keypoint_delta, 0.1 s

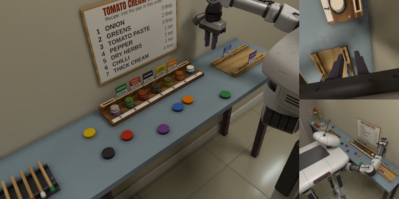R 229 553 1036, -2 100 2, -61 -2 79, 27. Base. Camera 1379, -5 63 77, 100 8 0

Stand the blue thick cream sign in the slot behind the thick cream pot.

R541503529510497489510503489 B500500500
